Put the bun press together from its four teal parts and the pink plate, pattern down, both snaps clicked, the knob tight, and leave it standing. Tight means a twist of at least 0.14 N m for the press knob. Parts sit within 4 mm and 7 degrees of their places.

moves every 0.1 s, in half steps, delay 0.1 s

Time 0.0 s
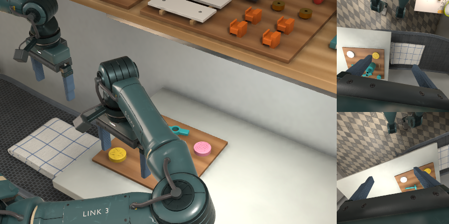C539 R474694447499600500427500569110e503650378 L427690508500600500427500569110e354630526

hold
R500504500 L500504500
R500514500e500514500 L500514500e500514500
R500528500e500528500 L500528500e500528500
R500540500e500538500 L500540500e500538500
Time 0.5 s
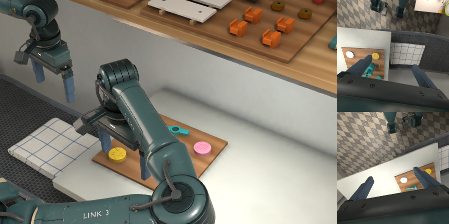C539 R474696447499600500427500569110e503651378 L427692508500600500427500569110e354631526

R500548500e500544500 L500548500e501544502
R500548500e500546500 L500548500e501546502
R500546500e500544500 L500544500e500544500
R500542500e500542500 L500542500e500542500
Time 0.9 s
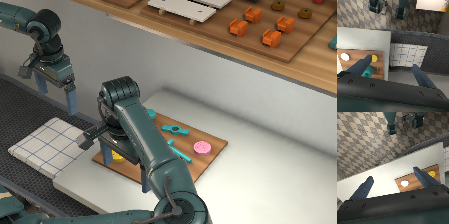C539 R474706447499600500427500569110e503660378 L427702508500600500427500569110e354640527

R500540500e500542500 L500542500e500540500
R500540500e500540500 L500540500e500540500
R500542500e500540500 L500540500e500542500
R500540500e500540500 L500540500e500542500
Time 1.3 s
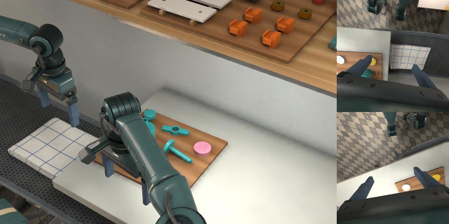C539 R474715447499600500427500569110e503669378 L427712508500600500427500569110e354649527

R500542500e500542500 L500542500e500542500
R500540500e500542500 L500540500e500540500
R500538500e500540500 L500538500e500540500
R500536500e500538500 L500536500e499538498
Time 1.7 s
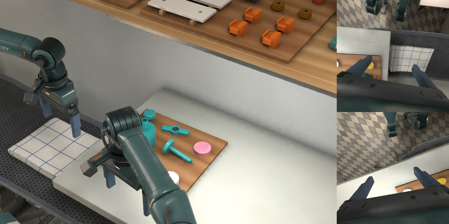C539 R474724447499600500427500569110e503678378 L427720508500600500427500569110e354658527

R500530500e498536501 L500530500e498536496
R500518500e498524501 L500518500e499524498
hold
hold
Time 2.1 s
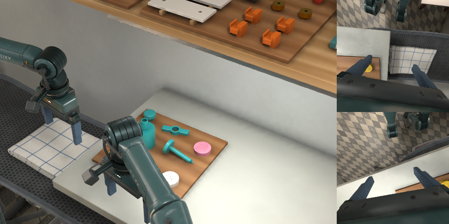C539 R474729447499600500427500569110e503686378 L427725508500600500427500569110e354665526

hold
hold
hold
B502498499
B507493493
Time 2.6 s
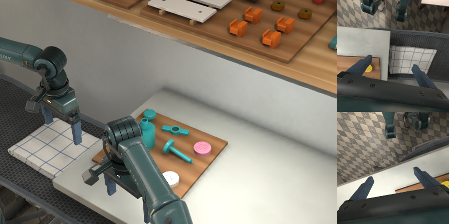C539 R474729447499600500427500569110e503685378 L427726508500600500427500569110e354665526

B514486486
B521478479
B527472473
B530468470
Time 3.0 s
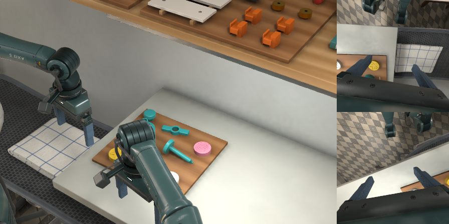C539 R483729444500600500430500571110e509686374 L438726506501600500430500571110e366665527

B531467469
B529468470
B526472474
B521479480
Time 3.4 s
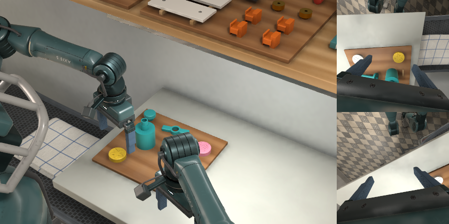C539 R505729434499600500437500577110e524686361 L466726500500600500437500578110e396665527

B514486486
hold
hold
hold
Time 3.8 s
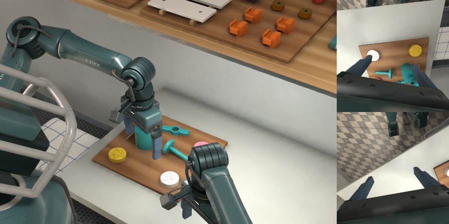C539 R515730428499600500440499580110e531686355 L480726496500600500440500580110e411665526

hold
hold
hold
hold
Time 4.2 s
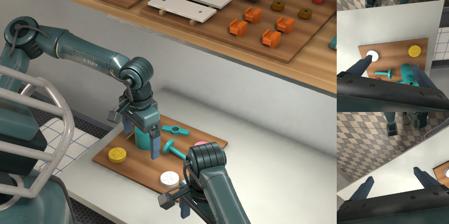C539 R514729428499600500440500580110e531686355 L479726496500600500440500580110e410665526

R500500524506518508460 L528502514500492500460
R501498552511540519460 L558506527500484500460
R503498571513554529460 L581510536500478500460
R502498580513560536460 L590510541500476500464
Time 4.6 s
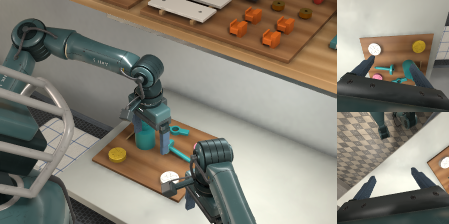C539 R514729433493600504452493588097e531686358 L485726499500600500436500577097e414666525

R501496582511562539460 L595508543500474500500e576516464
R504494583507562541460 L597510542502474499500
R503494582503560542460e504512540 L595510541502474499500
R503494582500558544464e502510540 L590514541502476499500
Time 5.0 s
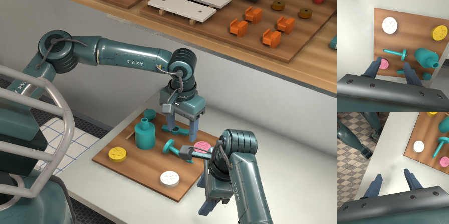C539 R515728453468592522507480598056e533689366 L507728509500600500421500561061e430670518

R503494582497556547500 L568522531501480497500
R502492580495552548500 L543532518501484497500
R502492569494540540500 L522530510
R503496551495526528500 L507522506
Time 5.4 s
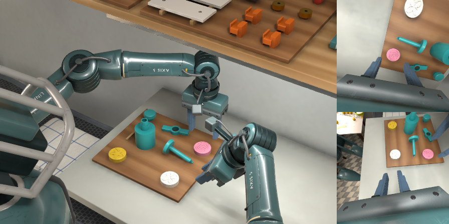C539 R516727468451581533546491588025e533693376 L519733514500600499413500550061e444679509

R501498528498514514500 L501510502
R500498511
hold
hold
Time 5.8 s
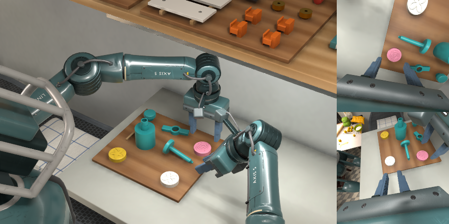C539 R516727476445575538557501582025e533694381 L520736515500600500413500549061e445680509

hold
L493520494
L489538490
L490548493
L497544497500500500497
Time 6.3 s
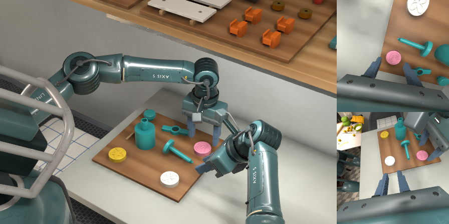C539 R516727476445575538557500582025e533694381 L519740513500600500413500549061e444681511

L500536500
L500522500500498500460
L500510500500500500460
L500504500500500500460
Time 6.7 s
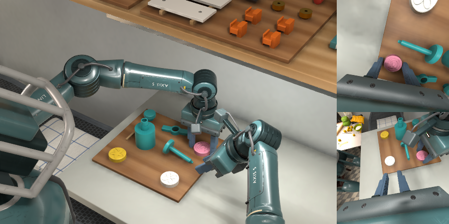C539 R516727476445575538557500582025e533694381 L519747513500600500413500549049e444684512

L500502500500500500490
L500498500498500501490
L495476498488498499490
R500502504 L489448496476494495500
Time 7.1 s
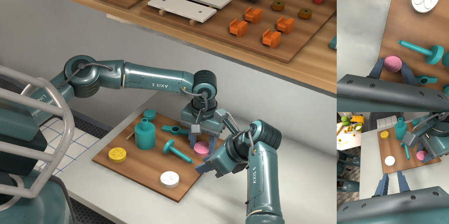C539 R516727476445575538557500582025e533694381 L519747513500600500413500549047e444684512

R497506532 L478428494461488491500
R492512567 L468424492449486489500
R488520593 L462422493444486492500e443496545
R485524600 L460420494444486492500e446500541
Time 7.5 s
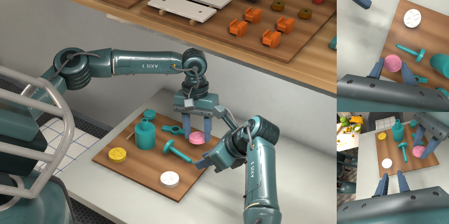C539 R515728483445575538557500582025e532695388 L514734512507596474410517540046e436683519

R483528582502502499500 L462418493445488494500e450508535
R479530557 L460418494441488495500e455516533
R485524531 L460418494442490497500e460520528
R489516516 L459416496442490497500e455518526
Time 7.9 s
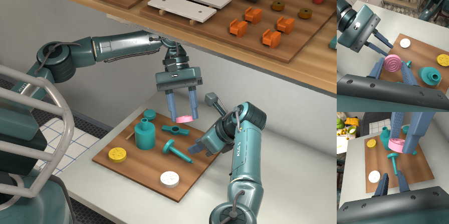C539 R511734500445575538557500582025e526697405 L506716511516577438408535520046e425684528

R495508504 L459416496443492499500
L462418497445494498500
L467432499456496500500
L475450502471496499500
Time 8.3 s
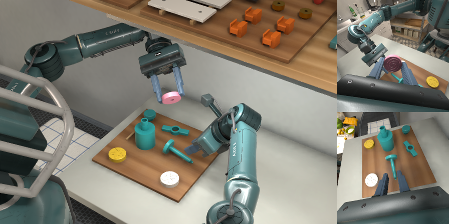C539 R510736502446575538558500582025e525698407 L497698510521544413409540498046e416688533

L487472501485498500500
hold
hold
hold
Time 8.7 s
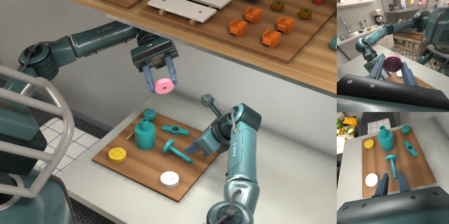C539 R510736502446575538558500582025e525698407 L493691510523531408409540491046e412690534

R492514506
R482528514
R474540520
R472542521500502500500
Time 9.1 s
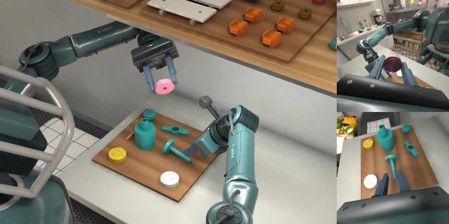C539 R508739503446575539558500582025e524700408 L494691510523532408409540491046e412690534

R476538519
R479532516500500500497
R487520510
R490514507500500500478
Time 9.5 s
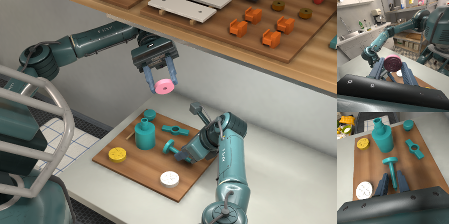C539 R503746507446574539558500581025e522704411 L494691510523532408409540491046e412690534

hold
hold
hold
R500496500498502501500 L500506500
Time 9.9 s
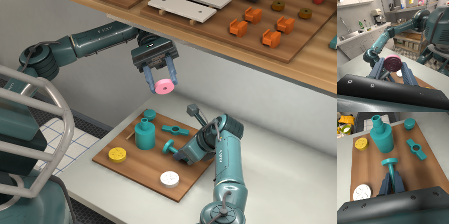C539 R501749508446574539558500581011e522705412 L494691510523532408409540491046e412689534

R499472494496508511500 L508532503
R499444483493514523500 L516558502
R500428465486522537500 L519556483
R500422450480528548500e530486445 L518540466
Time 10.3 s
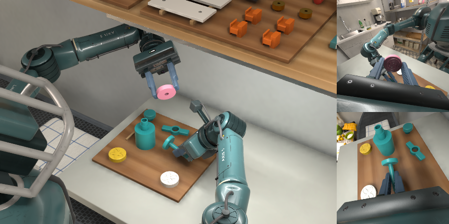C539 R501743506442571540562507578010e523703410 L495698511523532408409540491046e414693534

R500418441477530552500 L512522467
R499420439473528553500 L506510480
R499420439472524556500 L501504493
R499422444471520554500
